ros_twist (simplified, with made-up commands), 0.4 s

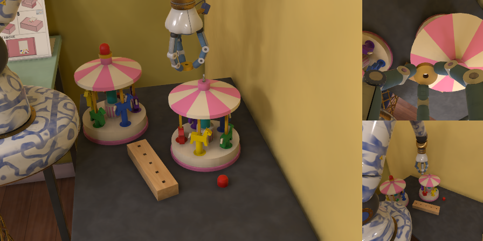R 515 96 248, 0 2 -100, 20 -98 -2, 29, tips 0 -19 147, 22 14 147, -19 12 147. Base. Camera 339 -945 759, 12 83 -55, 98 -18 -4

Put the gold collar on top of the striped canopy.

twist: {linear: {x: 0.074, y: -0.113, z: 0.055}, angular: {x: 0.00, y: -0.02, z: -0.04}}
gripper: {position: 0.014}
thumb: {thumb_x: 0.000, thumb_y: 0.000, thumb_z: 0.000}
index: {index_x: 0.000, index_y: 0.000, index_z: 0.000}
middle: {middle_x: 0.000, middle_y: 0.000, middle_z: 0.000}
cmd_vel: {linear: {x: 0.000, y: 0.000}, angular: {z: 0.000}}
